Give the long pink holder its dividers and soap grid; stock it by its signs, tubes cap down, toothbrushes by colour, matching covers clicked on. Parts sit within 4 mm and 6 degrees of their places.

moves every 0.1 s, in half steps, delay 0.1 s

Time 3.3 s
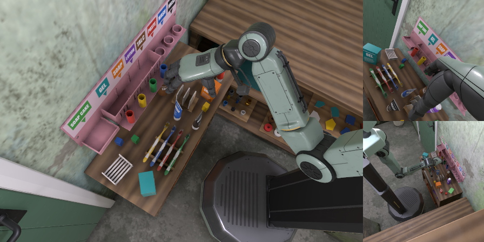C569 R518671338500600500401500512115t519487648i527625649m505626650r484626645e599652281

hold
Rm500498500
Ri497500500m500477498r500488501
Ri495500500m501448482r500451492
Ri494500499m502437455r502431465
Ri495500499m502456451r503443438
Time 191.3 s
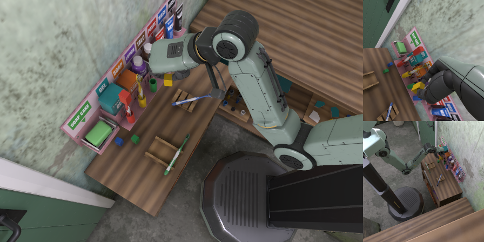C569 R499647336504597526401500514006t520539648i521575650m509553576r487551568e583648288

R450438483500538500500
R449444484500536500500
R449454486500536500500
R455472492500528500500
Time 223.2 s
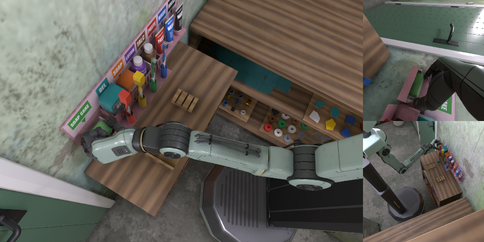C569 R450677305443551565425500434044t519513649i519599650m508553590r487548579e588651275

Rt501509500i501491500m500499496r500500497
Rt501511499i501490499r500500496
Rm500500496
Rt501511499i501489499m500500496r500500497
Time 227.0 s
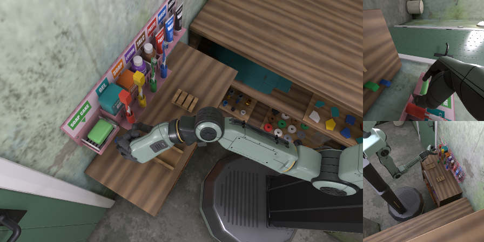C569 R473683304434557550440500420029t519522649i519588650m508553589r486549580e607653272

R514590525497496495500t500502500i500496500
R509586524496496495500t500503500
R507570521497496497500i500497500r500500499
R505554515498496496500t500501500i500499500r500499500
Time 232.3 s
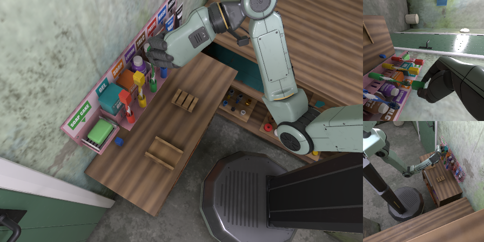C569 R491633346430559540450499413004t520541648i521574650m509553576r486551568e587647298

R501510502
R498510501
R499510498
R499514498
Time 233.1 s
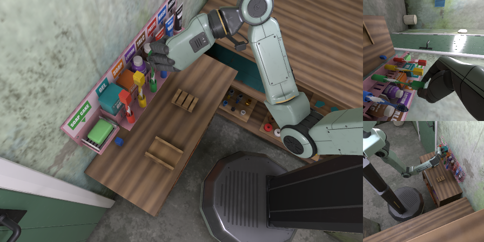C569 R491638346428559538451496413004t520541648i521574650m509553576r486551568e589648296

hold
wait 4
R498510501499500498500
R495520503498500496500
R493524503
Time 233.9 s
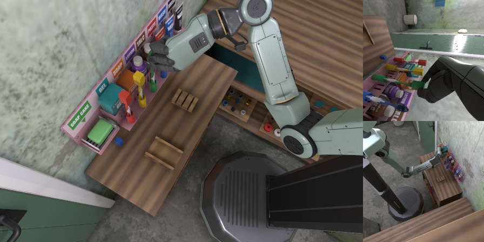C569 R491639347429559538451496413004t520541648i521574650m509553576r486551568e589648296

R495522503499502498500
R498518501
R499512498
R502508499
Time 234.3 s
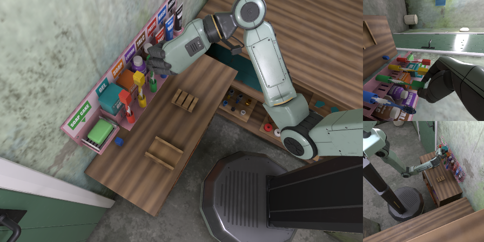C569 R490644347430560538450496414004t519541648i521574650m509553576r486551568e589648295

R500504500
R498492501
R498480501t503513496i502485495m500501499r500501499
R500482500
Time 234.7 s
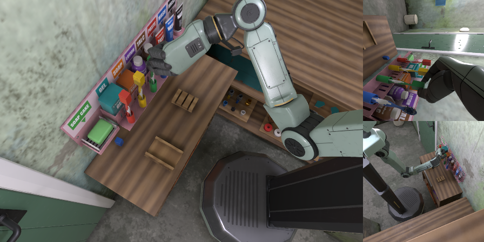C569 R490643347430560538450496414004t519541648i521574650m509553576r486551568e589648295

hold
hold
hold
hold
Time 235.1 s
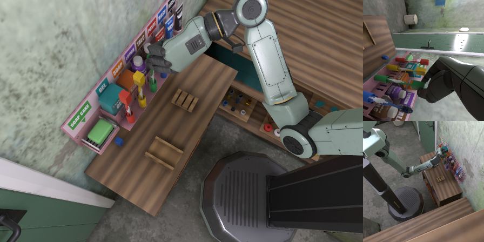C569 R490641347430561538450496414004t520541648i521574650m509554575r486552567e589648296

R498508501
R500516500501500502500
R502514499
R500506500501500502500t502510497i502489497
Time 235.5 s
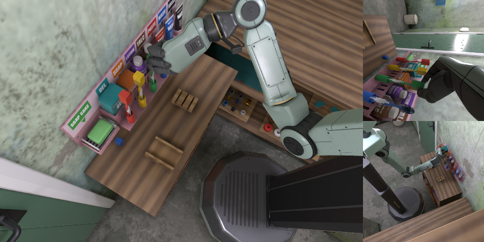C569 R490643347430560538450496413004t520541648i521574650m509554575r486552567e589648295

Rt501503499i501496499
Rt500499500i500501500
hold
Ri500501500
Rt500499500i500501500
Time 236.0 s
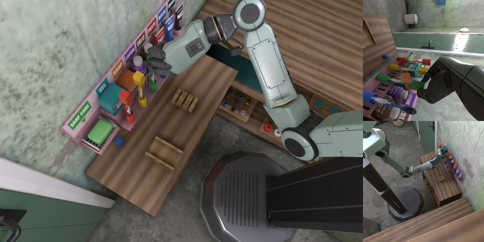C569 R490644347429559538450496413007t520539648i521576650m509554575r486552567e590649295

Rt500497500i499503500
Rt500495500i499504500
Rt500495500m500499503r500499503
Rt500496500i500501500m500499507r500499506
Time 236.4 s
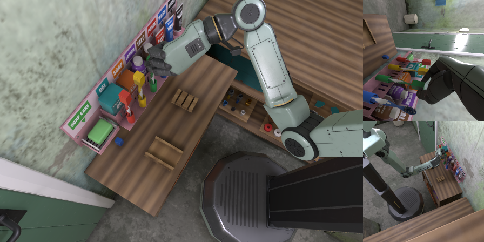C569 R490644347429559538450496413011t520536648i520579650m509554575r486552567e590649295

R502496499m499500507r500499506
R510476493m499500505r500499506
R518460483500502500500m500501504r500499505
R516466449498512501500m500500503r500498505
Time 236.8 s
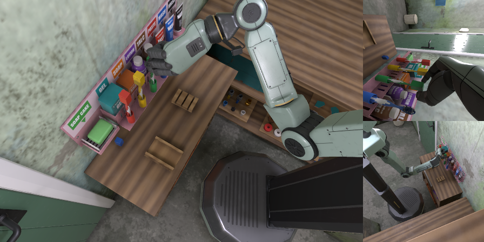C569 R491640346429559538450496414015t520533648i520580650m508553583r487550575e590649295

R507486415495522503500m500500503
R497504402495526504500m500500503
R489516404495526504500
R476528419494526505500m500500502
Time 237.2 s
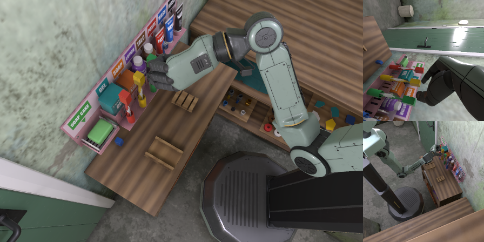C569 R493638329436560548436492423015t520532648i520580650m508553587r487548579e600652278

R461540434494524505500
R446552446495522504500t500501500i500498500m500499502
R431562457495522504500i500499500
R421570464495520504500t500505499i500495499m500500499r500500499
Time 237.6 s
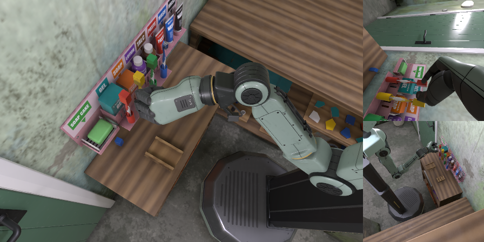C569 R485646316443560556424488436015t520532648i520580650m508553589r487548579e606653273

R417572472495518504500t500501500i500499500m499500500r500500501
R417572477497518503500i500499500r500500501
R416570481497518503500t500506499i501494499m500500499r500500499
R423564487497514503500t500500501i500499500m500500501r500501500
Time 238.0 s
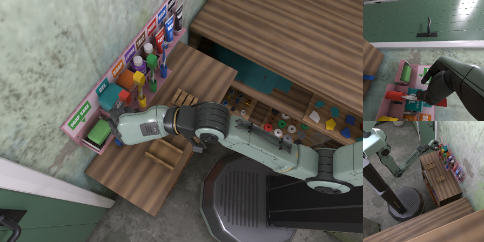C569 R468661310451561562415485449011t520535648i521577650m508552589r487548580e600652274

R443544500t500501500i500499500m500500501r500501500
R463524511498502501500t499497501i499503501r500500501
R480510514t500499500
R491504509
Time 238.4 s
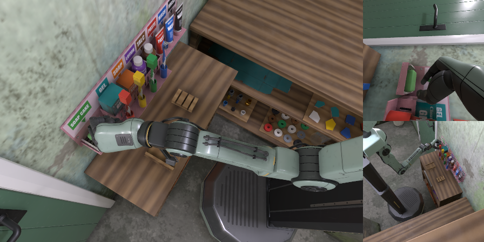C569 R455671309455561565412483455009t520536648i521576650m508552590r487549580e591651275

hold
hold
hold
hold
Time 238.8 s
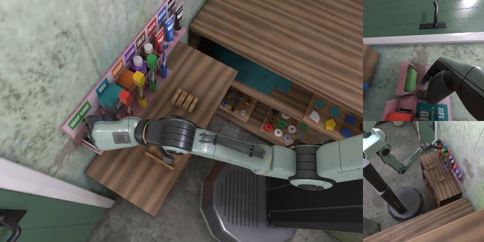C569 R454672310455561565412482455010t519536648i521577650m508552590r487549580e589651275

hold
R501502502
hold
hold
R490508507
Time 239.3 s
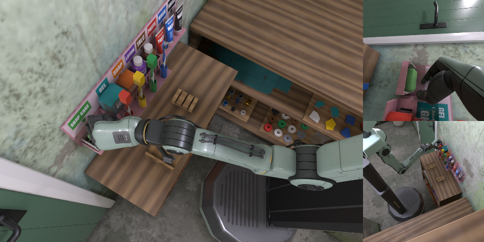C569 R454672311455561565412482455010t519536648i521577650m508552590r487549580e589651275

R482518513
R485518511
R493512503501500502500
hold
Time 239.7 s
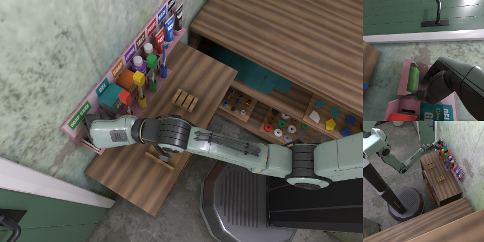C569 R451675313455561565412483455010t519536648i521577650m508552590r487549580e587651276

R498502496
R497502495
R495500494
R496500495
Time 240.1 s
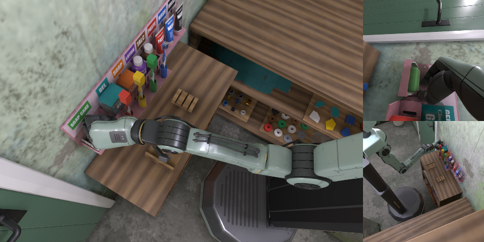C569 R451676312454561565412482455010t519535648i521577650m508552590r487549580e587651276

R497500495
Rt502500501
hold
hold
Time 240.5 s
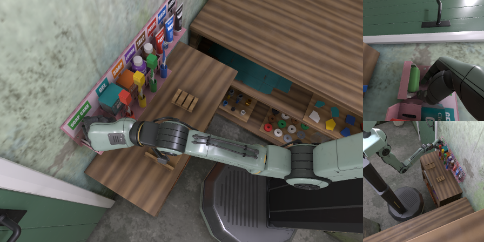C569 R450675311454561565412482455010t519535649i521577650m508552590r487549580e586650276

Rt502501500
R500500500
R505492497
R515482493t502500500
R535480480502498499500t501496500i500504500
